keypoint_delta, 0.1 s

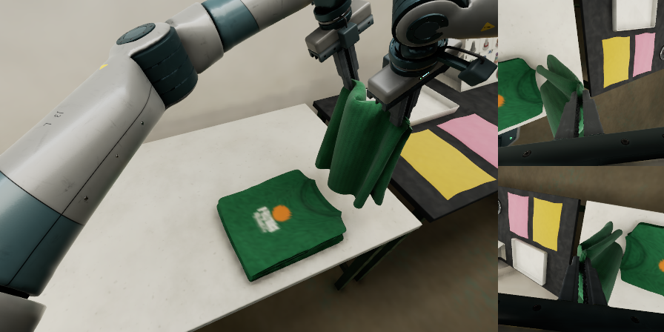R 318 317 421, 40 87 30, -80 49 -35, 8. L 256 318 564, 49 87 8, 80 -48 35, 8. Base. Head 0 48. Camera 738, 0 75 67, 100 0 0

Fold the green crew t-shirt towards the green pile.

R503500497498503493505498496 L499500504496501503503497507 B500500500
